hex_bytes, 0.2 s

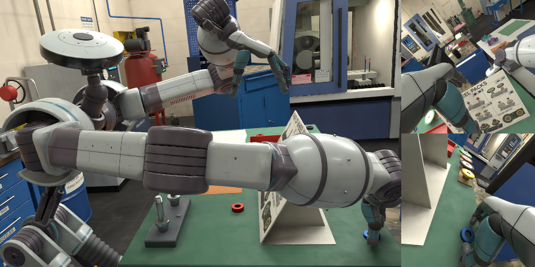R 393 536 743, 0 100 0, 48 -1 88, 32, tips 24 22 137, 24 95 138, 9 54 93. L 147 151 911, 0 100 0, -99 0 13, 119, tips 21 14 152, 30 -130 154, 6 -130 154. Base. Camera 546, -3 28 96, 99 11 0

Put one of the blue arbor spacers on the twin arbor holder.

7FE800820800800800B96800800800800800800800800800800800800800800800000800800800800800800800800800800800800
